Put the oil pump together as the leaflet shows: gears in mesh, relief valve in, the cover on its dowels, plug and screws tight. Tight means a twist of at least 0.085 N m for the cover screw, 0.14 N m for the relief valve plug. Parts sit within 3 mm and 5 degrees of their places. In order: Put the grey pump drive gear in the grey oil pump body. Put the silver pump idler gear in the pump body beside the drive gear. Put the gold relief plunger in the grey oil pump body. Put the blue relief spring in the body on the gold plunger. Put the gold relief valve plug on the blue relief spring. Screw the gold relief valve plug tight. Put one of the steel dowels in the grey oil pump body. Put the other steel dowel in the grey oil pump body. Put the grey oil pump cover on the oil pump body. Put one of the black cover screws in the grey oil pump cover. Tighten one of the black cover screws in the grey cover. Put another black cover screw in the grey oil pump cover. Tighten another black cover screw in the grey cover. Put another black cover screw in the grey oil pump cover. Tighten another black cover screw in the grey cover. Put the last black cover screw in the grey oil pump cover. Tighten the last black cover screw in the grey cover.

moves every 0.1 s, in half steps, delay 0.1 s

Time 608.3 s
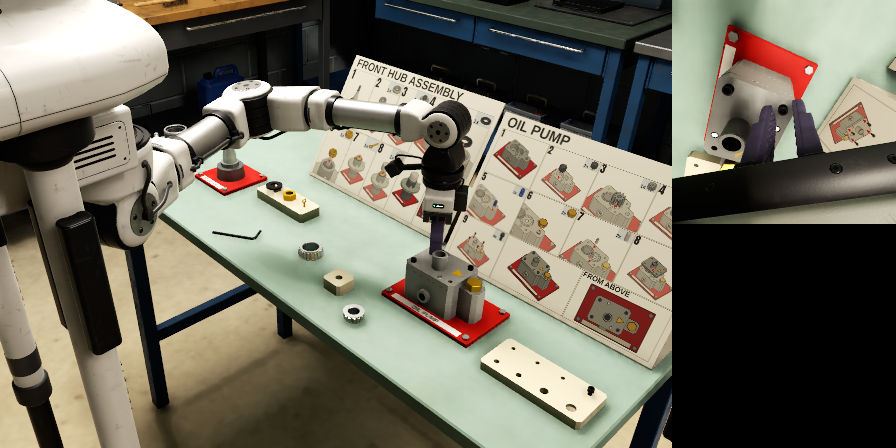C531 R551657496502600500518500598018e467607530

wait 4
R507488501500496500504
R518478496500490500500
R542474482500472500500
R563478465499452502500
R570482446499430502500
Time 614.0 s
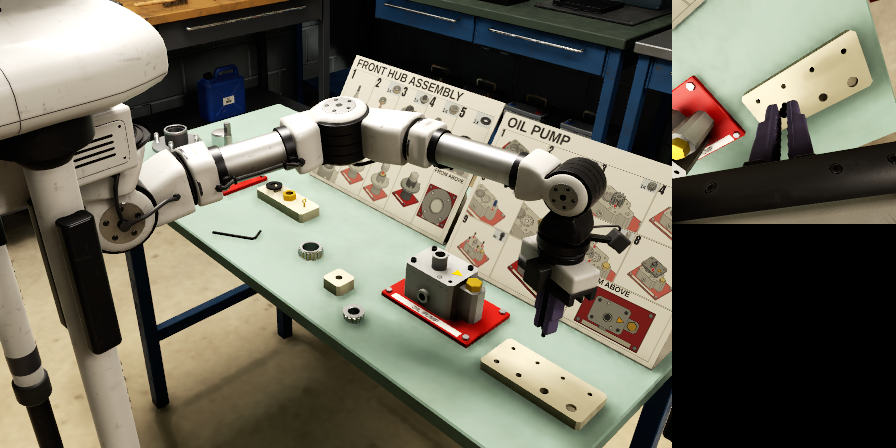C531 R583655444502600500557499418008e506599493

R449482552500406500500
R451482553500406500500e457484558
R448484553499406502500
R446486556499406502500
R442490561500406500500
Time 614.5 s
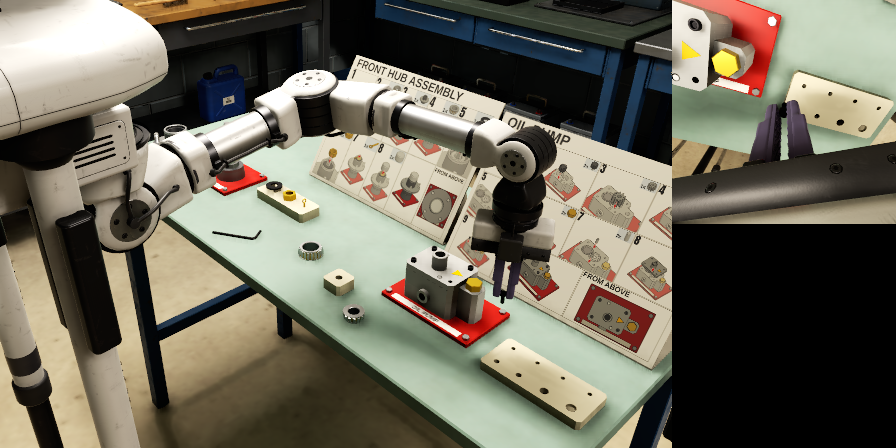C531 R569650458501600500599499488008e494593508

R439494564500408500500
R443502560499424502500
R450506550499442502500
R467510532499462502500
R482510519500480500500
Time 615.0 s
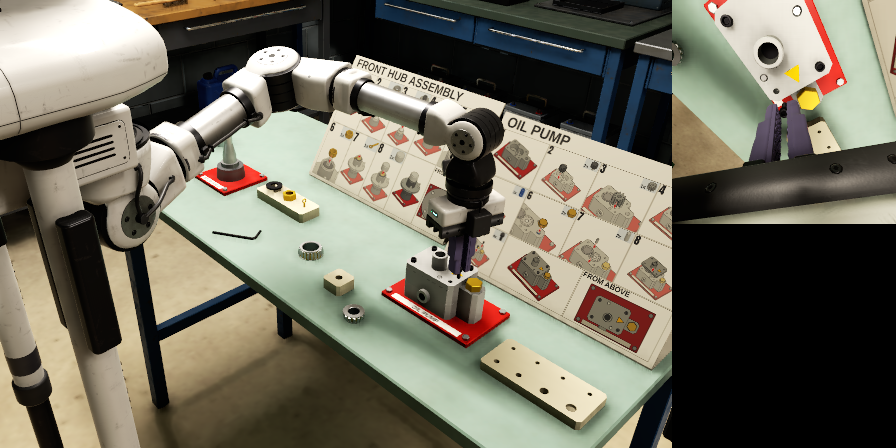C531 R556651471501600500589499546008e481589519

R493508509500492500500
hold
R500500500
hold
R501500498502498501500
R500504497502486501500
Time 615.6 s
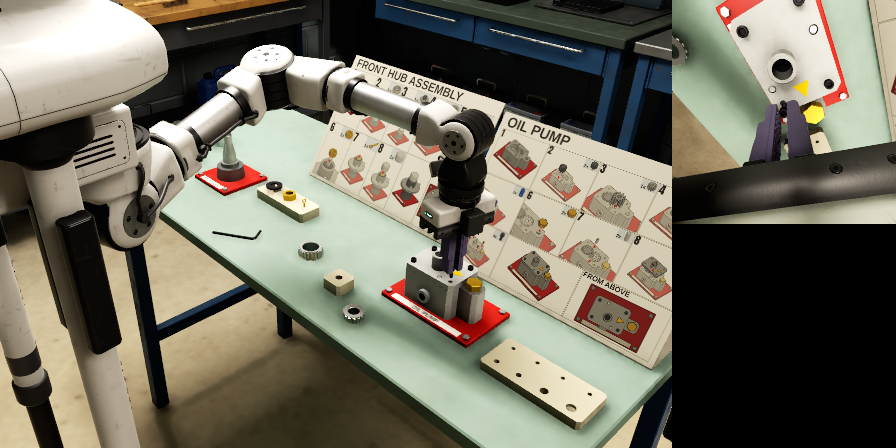C531 R555652473501600500586499551008e478589520

R500508497500476500500
R500510497500480500500
R501510498
R501508498
R500506500
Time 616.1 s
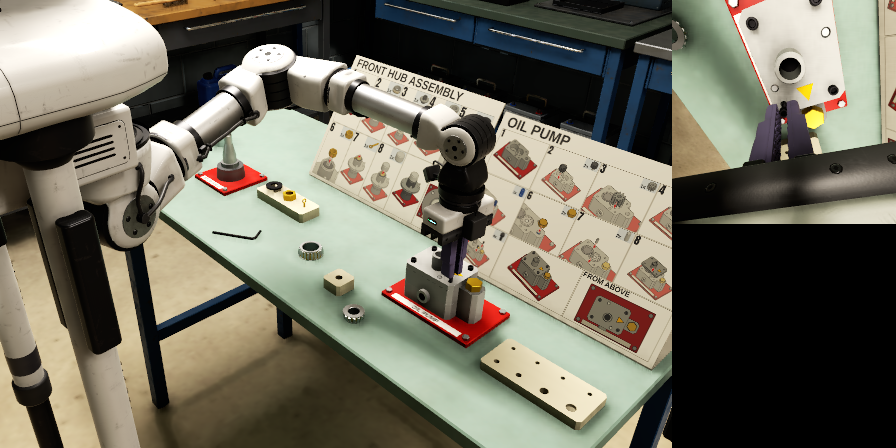C531 R555654472501600501579499562008e479589520

R500506500
hold
R500502500
hold
hold
R500506500
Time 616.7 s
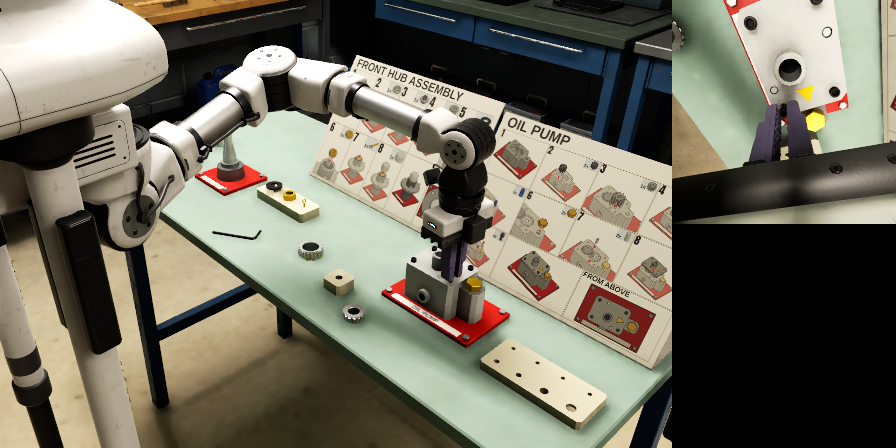C531 R555655472501600501579499561008e479590520

R500510500
R501510498
R503508500
hold
R503506500498508499500
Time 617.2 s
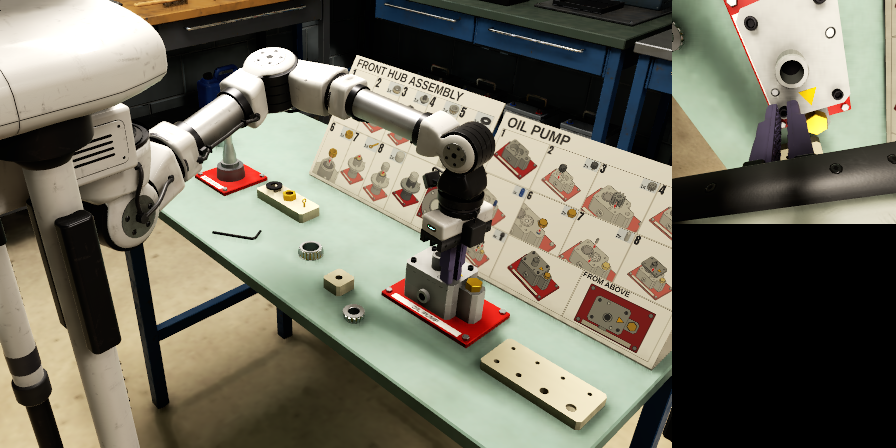C531 R555656472500600501579499561008e479590520

R503506500498546499500
R503506500500588500500
R503504500500610500500
R503504500500614500500e501526506
R503504500498616499500
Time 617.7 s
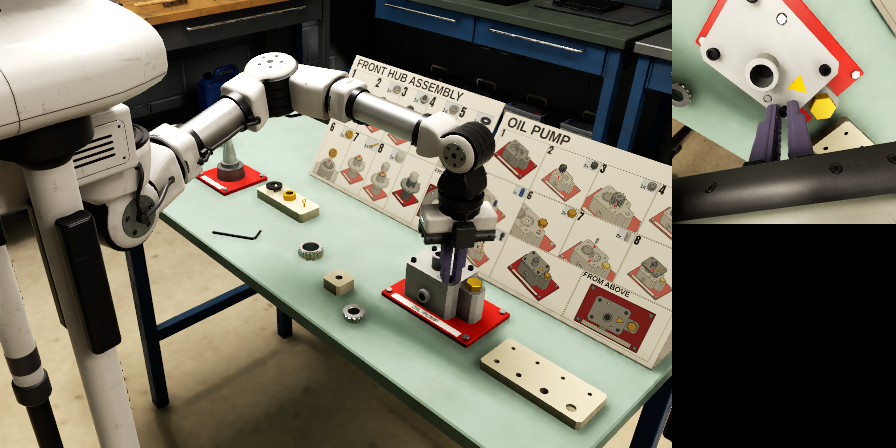C531 R555656472500600501600500504008e480593521

R503504500498616499500
R503504500500616500500
R503504500500616500500
R503504500500616500500
R503504500500616500500
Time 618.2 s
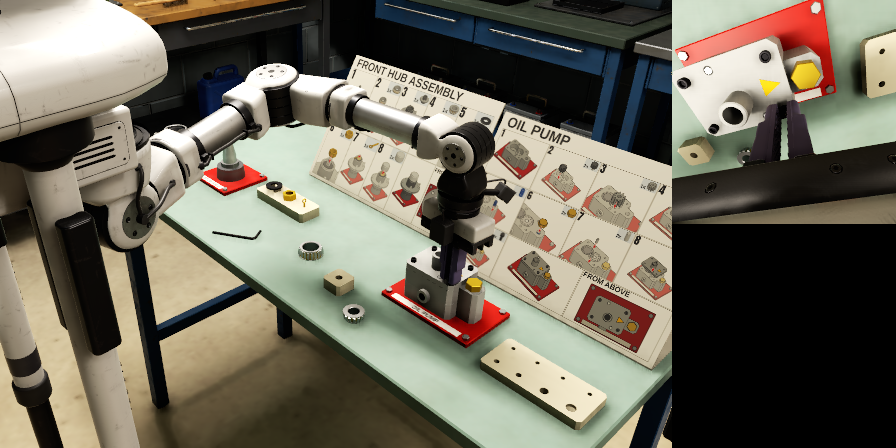C531 R555656472500600501546501411008e480598522

R503504500500616500500
R503504500500616500500
R503504500500616500500
R503504500500616500500
R503504500500616500500e500518503
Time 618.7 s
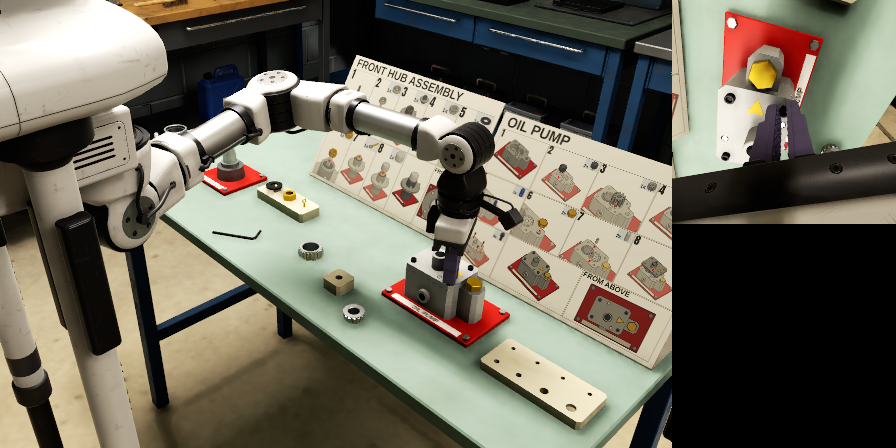C531 R555657472501600501447501415008e480601522

R503504500500614500500
R503504500500614500500
R503504500500616500500
R503502500500616500500
R503502500500616500500
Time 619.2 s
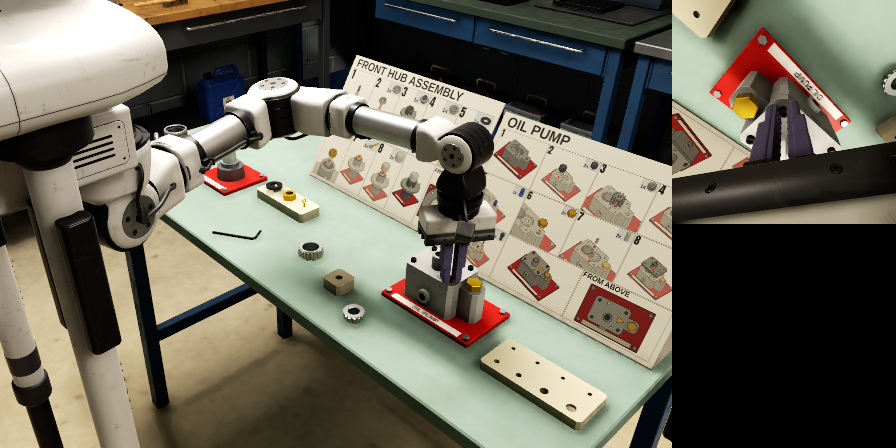C531 R555657472501600501400501491008e480603522

R503502500500616500500
R503502500500616500500e503516500
R503502500502616501500
R503502500502616501500
R503502500500616500500
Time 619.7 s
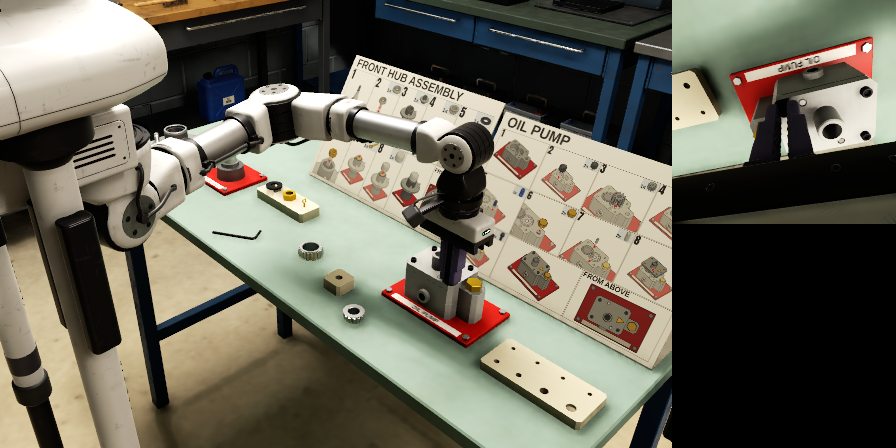C531 R554657472500600501450499586008e481606522

R503502500500616500500
R504502501500616500500
R504502501500608500500
R503502500500570500500
hold
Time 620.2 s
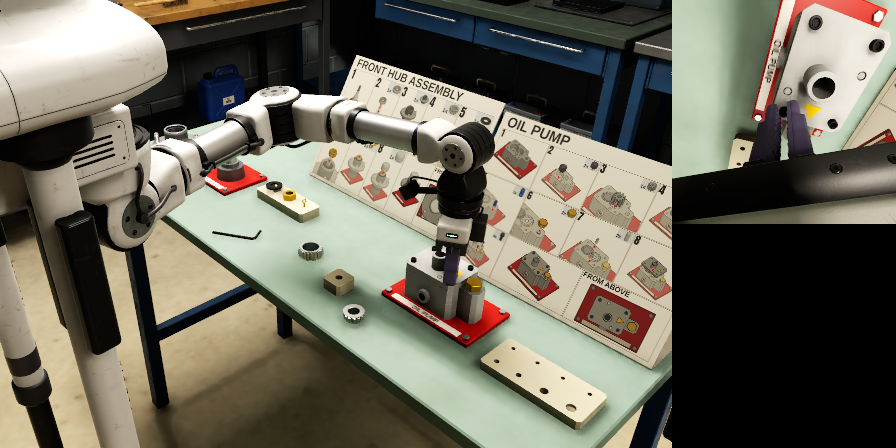C531 R554657472500600501534499594008e481607522

hold
hold
R503502500500500497510
R503502500500500497507
hold
hold
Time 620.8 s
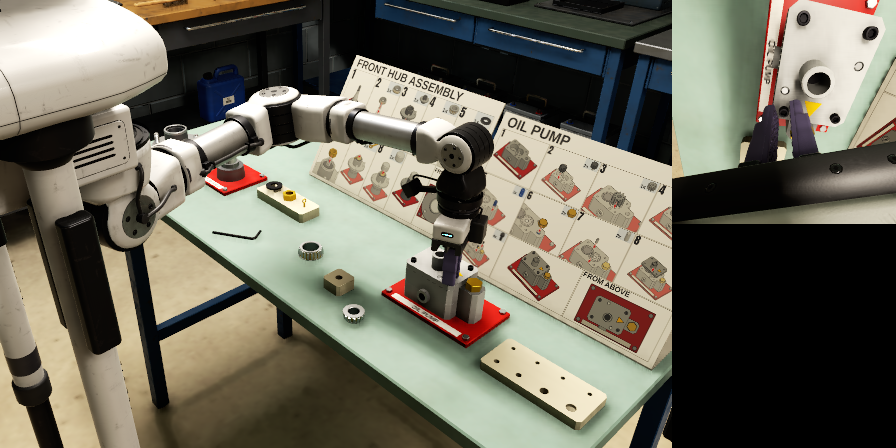C531 R555657472501600500539499592018e481607523

R502500501500476500500
R500498500500432500500e500500500
R500500500500400500500
R500500500500388500500
R500500500500386500500
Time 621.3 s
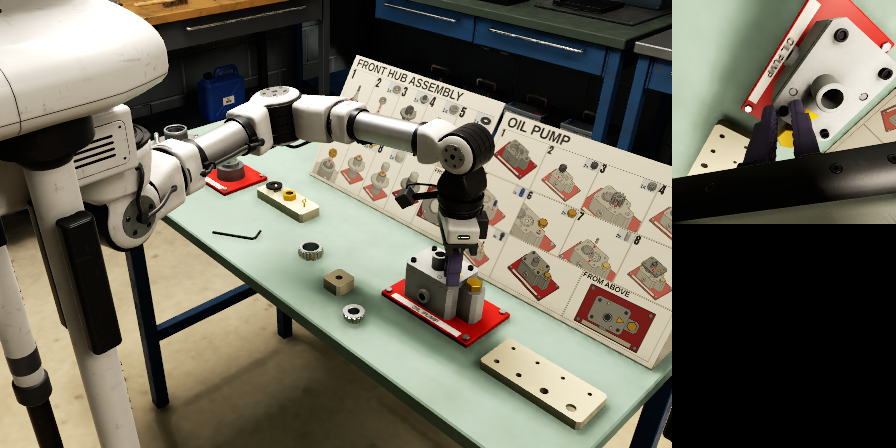C531 R555657472501600501479499598015e481607522

R500498500498386499500
R500500500498386499500e500500500
R500500500498384499500
R501500498500384500500
R500500500500386500500
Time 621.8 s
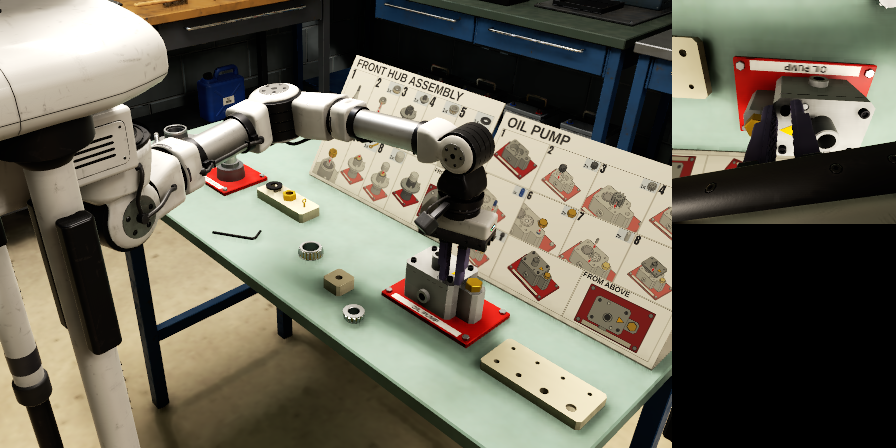C531 R555657472501600501405501531015e481605522

R498500499500386500500
R500500500498386499500
R500498500498386499500
R500500500498386499500
R500500500500386500500e501496498
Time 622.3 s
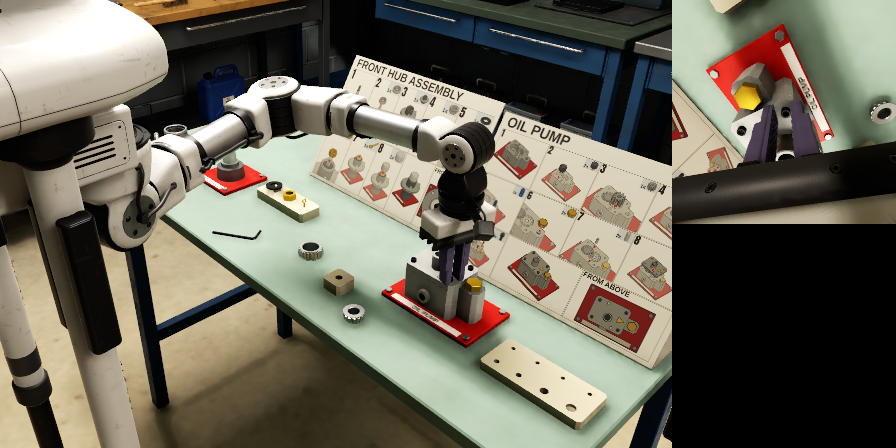C531 R555657472501600500418501443015e480603522

R500500500500386500500
R500500500500386500500
R500500500500386500500
R500498500500384500500
R500498500500384500500
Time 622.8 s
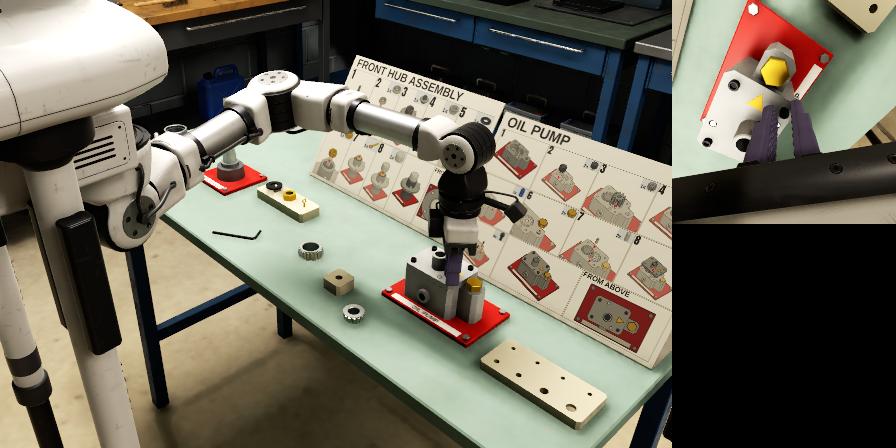C531 R555657472500600500517500401015e480599522

R500500500501386498500
R500500500501386498500
R500500500498386499500
R500500500498386499500e497490500
R499500502500386500500
